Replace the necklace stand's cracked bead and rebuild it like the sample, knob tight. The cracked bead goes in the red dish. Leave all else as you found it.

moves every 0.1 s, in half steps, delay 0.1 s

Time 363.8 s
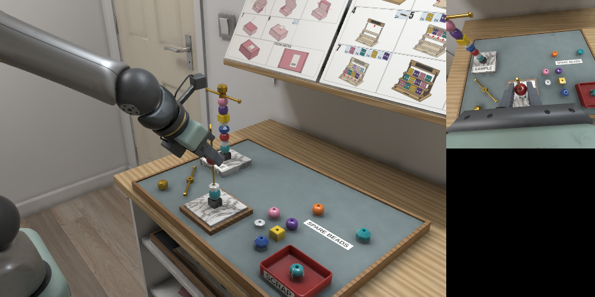C526 R496593429550577540562500421026e383513402

R498544499
R500528500
R500514500
hold
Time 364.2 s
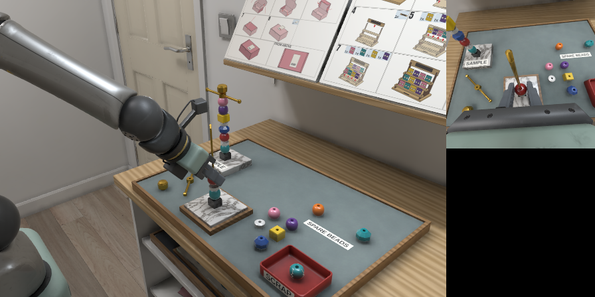C526 R496603428550577540562500421026e387513403

hold
R500502500500500500516
hold
R500500500
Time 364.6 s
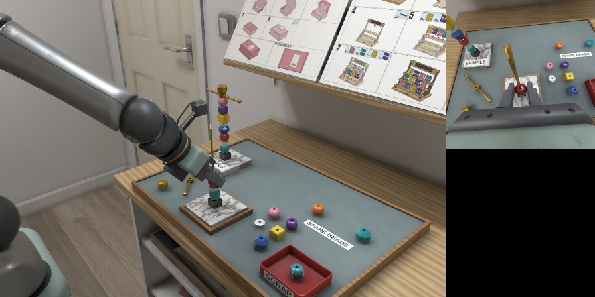C526 R496603428551576540562500421042e388513403

hold
R497496497
R478490482
R460484464
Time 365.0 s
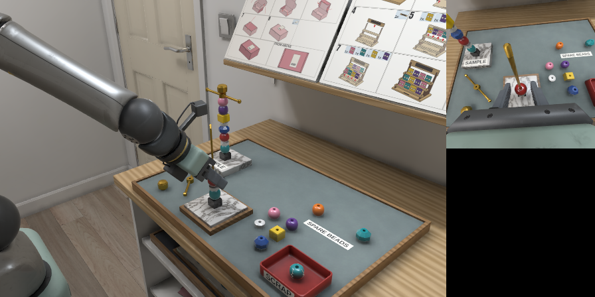C526 R495603428551576540562500421042e385513402

R472488448
R502500437
R539514428
R565522426
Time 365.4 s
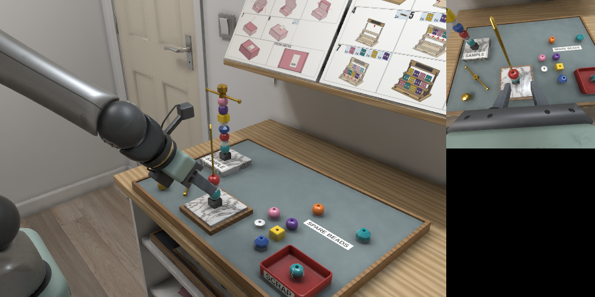C526 R492601415551576540562500421042e386513401

R581528431
R584526439
R577524449
R562520462
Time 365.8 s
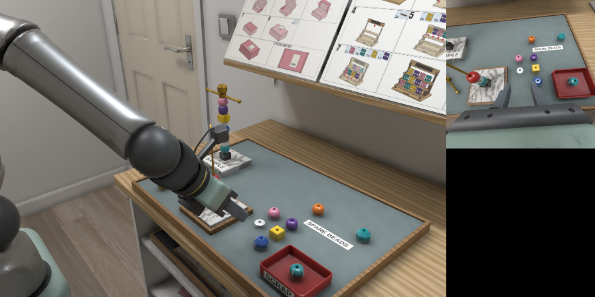C526 R509607401550577540562500422042e409516404

R533512479
R511504495
R500498500
hold
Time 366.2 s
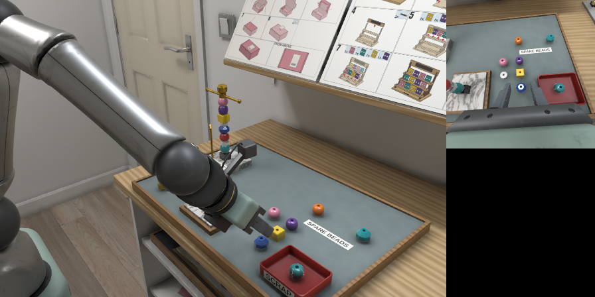C526 R516609397551576540562500421042e415518405

hold
R506528505
R511552509
R511554509
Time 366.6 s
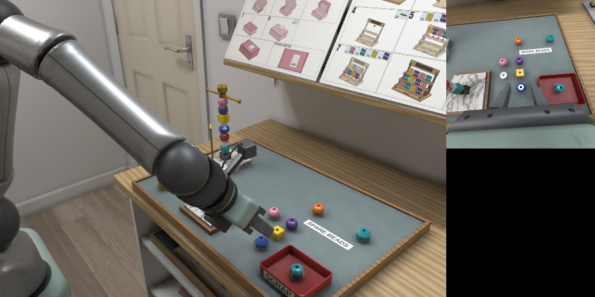C526 R517613398551576540562500421042e418520405

R506542506
R505524503
hold
hold
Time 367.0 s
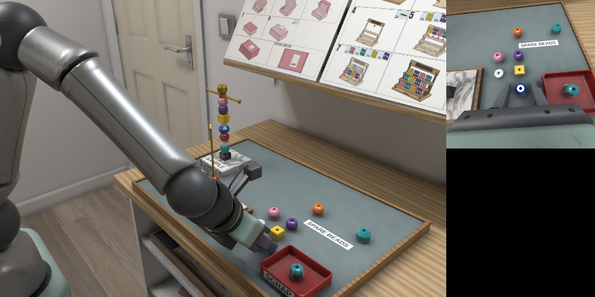C526 R518621399551576540562500421042e422521405

R500500500500500500460
R500500500500500500460
R500500500500500500463
hold
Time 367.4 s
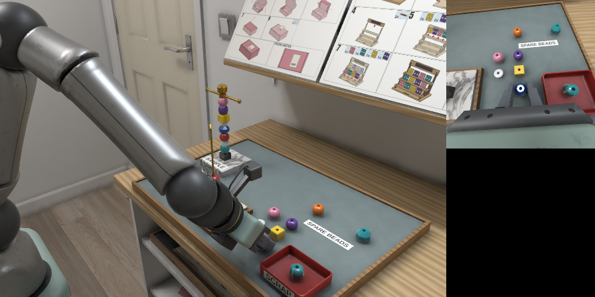C526 R518621399551576540562500421027e422521405

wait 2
R501474502
R499444502
R492422507
R488410514
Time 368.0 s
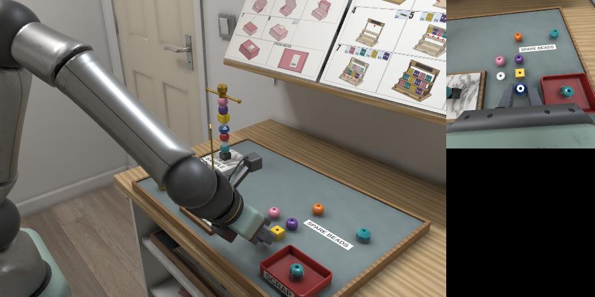C526 R518613399551576540562500421027e416518405

R482406524
R476408532
R473410535
R471410536
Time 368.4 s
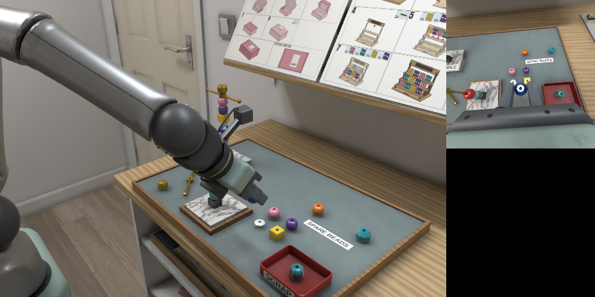C526 R513592405551576540562500421027e400514404

R471412536
R470414538
R466422546
R463430555
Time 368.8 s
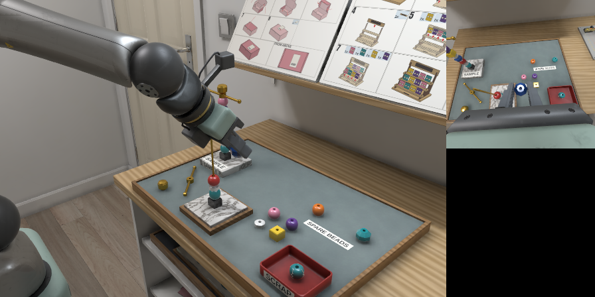C526 R507573413551576540562500421027e387513401

R456448562
R454470562
R468500545
R483522526
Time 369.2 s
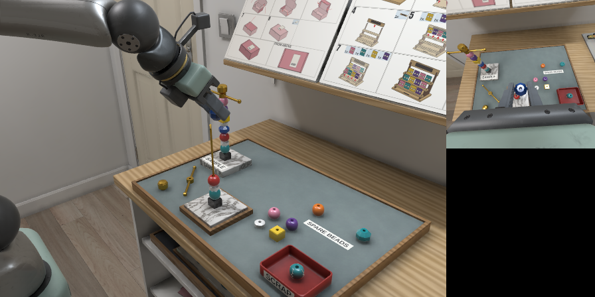C526 R497563426551576540562500421027e377514399

R493518511
R497506503
hold
hold
